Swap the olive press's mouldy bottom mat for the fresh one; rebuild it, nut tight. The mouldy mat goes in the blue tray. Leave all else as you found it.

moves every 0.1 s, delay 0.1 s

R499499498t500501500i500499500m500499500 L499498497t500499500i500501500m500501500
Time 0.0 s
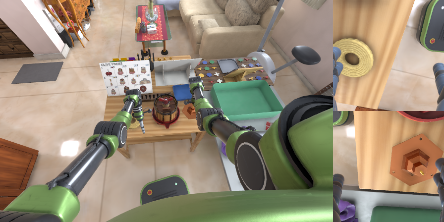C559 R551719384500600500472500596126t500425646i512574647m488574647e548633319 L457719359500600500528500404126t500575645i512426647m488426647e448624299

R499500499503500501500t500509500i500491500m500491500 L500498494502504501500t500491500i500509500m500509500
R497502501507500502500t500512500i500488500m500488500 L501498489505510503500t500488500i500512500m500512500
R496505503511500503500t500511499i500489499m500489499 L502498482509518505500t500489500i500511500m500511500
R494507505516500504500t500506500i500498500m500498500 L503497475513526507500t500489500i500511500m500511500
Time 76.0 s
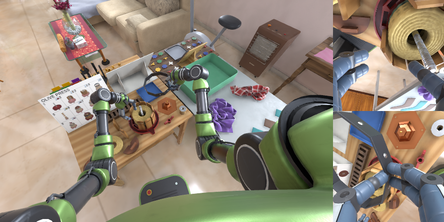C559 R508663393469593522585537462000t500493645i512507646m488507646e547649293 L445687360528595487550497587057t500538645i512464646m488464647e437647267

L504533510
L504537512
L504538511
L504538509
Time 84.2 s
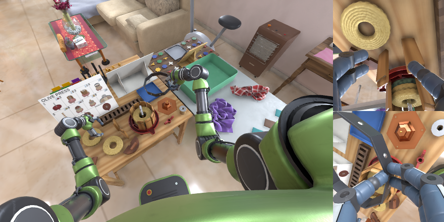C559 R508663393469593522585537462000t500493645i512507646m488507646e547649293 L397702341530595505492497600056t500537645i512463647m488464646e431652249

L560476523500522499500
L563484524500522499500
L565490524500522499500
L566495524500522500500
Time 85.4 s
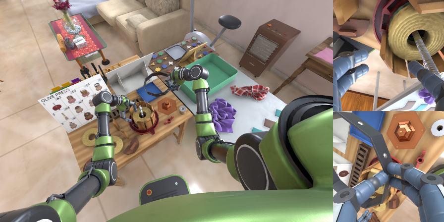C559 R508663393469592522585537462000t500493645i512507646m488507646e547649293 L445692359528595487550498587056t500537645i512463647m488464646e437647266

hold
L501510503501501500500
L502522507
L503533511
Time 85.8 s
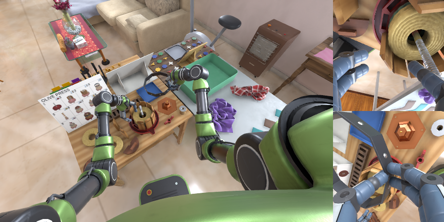C559 R508663393469592522585537462000t500493645i512507646m488507646e547649293 L445694360528595487550497587056t500537645i512463647m488464646e437646267

L504538512
L504538512
L504537509
L504532505
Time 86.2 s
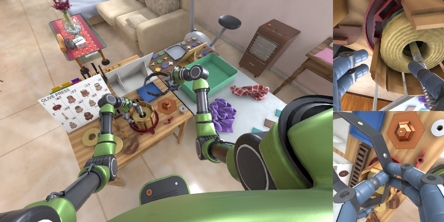C559 R508663393469593522585537462000t500493645i512507646m488507646e547649293 L447705364528595487551497586056t500537645i512463647m488464646e437645271

L503527501
L503521497
L502515495t500496500i500504500m500504500
L502509494t500488500i500512500m500512500
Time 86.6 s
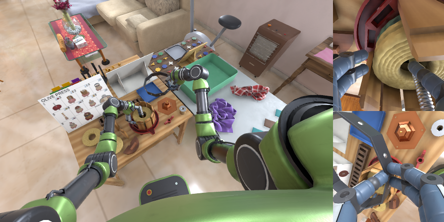C559 R508663393469592522585537462000t500493645i512507646m488507646e547649293 L448715365528595487550497586056t500537645i512463647m488464646e437643274

L503504494500501500500t500488500i500512500
Lt500499500i500504500m500503500
L501500496t500495498i500501499m500502499
Lt500485495i500507497m500510497
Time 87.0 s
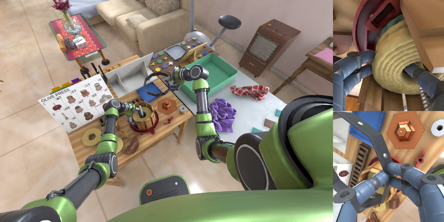C559 R508663393469592522585537462000t500493645i512507646m488507646e547649293 L448717364528595487551497586042t500531646i512473647m488471647e437644273

Lt500475491i500515495m500517495
Lm500517495
Lt500476492i500518495m500521494
L500497499
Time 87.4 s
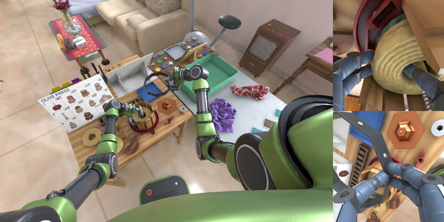C559 R508663393469593522585537462000t500493645i512507646m488507646e547649293 L449717364528595486551497586037t500527644i512474645m488472646e437644273

L500493499
L500484499
L500473499
L500461498
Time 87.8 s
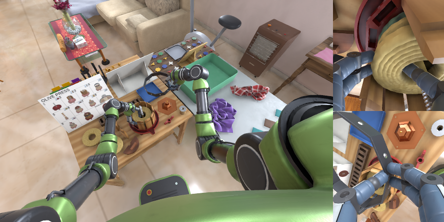C559 R508663393469593522585537462000t500493645i512507646m488507646e547649293 L449715364528595486551497586037t500527644i512474646m488472646e437644272

L500450498
L499443499
L499440499
L499441498
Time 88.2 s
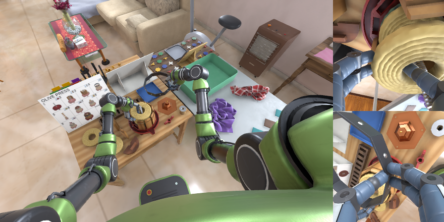C559 R508663393469592522585537462000t500493645i512507646m488507646e547649293 L449699364528595487551497586037t500527644i512474646m488472646e438645270

L499443498
L494451496500498500500
L484465492500495500500
L469479486500490500500
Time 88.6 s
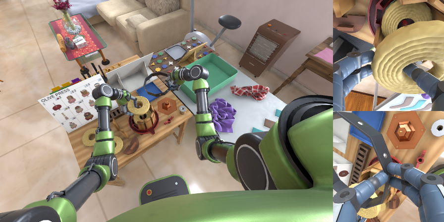C559 R508663393469593522585537462000t500493645i512507646m488507646e547649293 L448682363528595487550497587037t500527644i512474646m488472646e437645271

L453490479500486499500
L442496474500483499500
L436499471500481499500
L435502470500480500500
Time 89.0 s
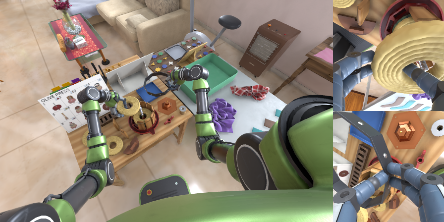C559 R508663393469592522585537462000t500493645i512507646m488507646e547649293 L432678357530595492536497593037t500527644i512474646m488472646e434647266

L435506471500480500500
L437513472500480500500
L439522473500479500500
L443531474500478501500
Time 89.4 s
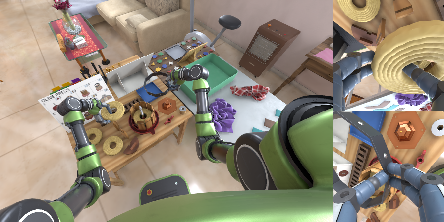C559 R508663393469592522585537462000t500493645i512507646m488507646e547649293 L409682347532595500510497599037t500527644i512474646m488472646e430650256

L448539476500478501500
L452545477500479501500
L454548479500479500500
L455551479500480500500
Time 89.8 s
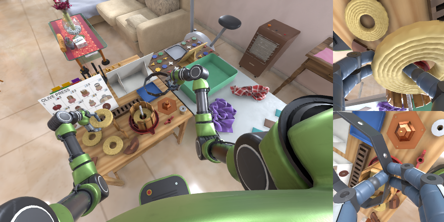C559 R508663393469593522585537462000t500493645i512507646m488507646e548649293 L392696340531595507485498599037t500527644i512474646m488472646e429651250

L455551480501480501500
L455551480501480501500
L455551479501479501500
L460549481500481501500
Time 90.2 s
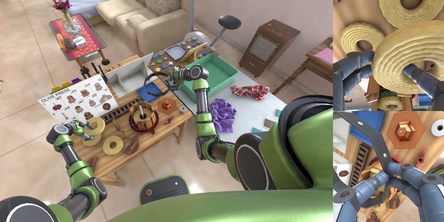C559 R508663393469593522585537462000t500493645i512507646m488507646e548649293 L377714334529595514463498593037t500527644i512474646m488472646e427651248

L467547484500484501500
L477544489500489502500
L487542494
L495536497
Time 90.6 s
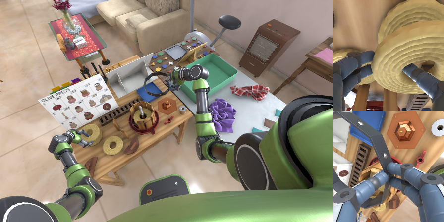C559 R508662393469593522585537462000t500493645i512507646m488507646e548649293 L367730330526595518450498586037t500527644i512474646m488472646e423650250

L499528499501499501500
L500518498
Lt500478493i500519494m500522493
hold
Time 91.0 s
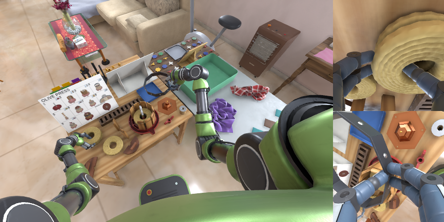C559 R508663393469593522585537462000t500493645i512507646m488507646e548649293 L367737330526595518449497586037t500527644i512474646m488472646e420649251

L501499499
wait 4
L501498500
hold
L501498501
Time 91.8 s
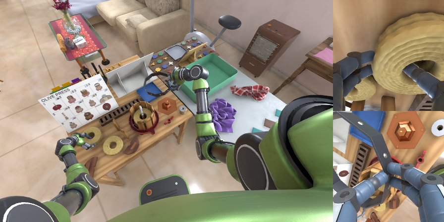C559 R508663393469593522585537462000t500493645i512507646m488507646e548649293 L367738330525595518449497586037t500528644i512474646m488472646e420649252

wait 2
L501498499
hold
L501499499t500488497i500510497m500511497
Lt500499500i500500501m500500501
Lt500501500i500499500m500499500
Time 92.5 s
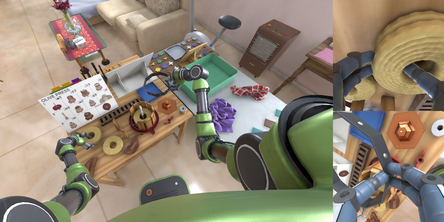C559 R508663393469593522585537462000t500493645i512507646m488507646e548649293 L367738331525595518449497586041t500530645i512473646m488471646e420649252

Lt500502500i500498500m500498500
Lt500503500i500497500m500497500
Lt500504500i500494500m500495500
Lt500505500m500496500
hold
Li500498500
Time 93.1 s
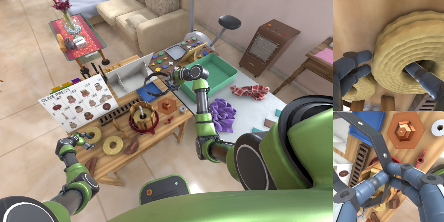C559 R508663393469593522585537462000t500493645i512507646m488507646e548649293 L367738331525595518449497586049t500534645i512468646m488467646e420649252

hold
L501495499t500500501
L501489499i500499501
L501479499
L501469499
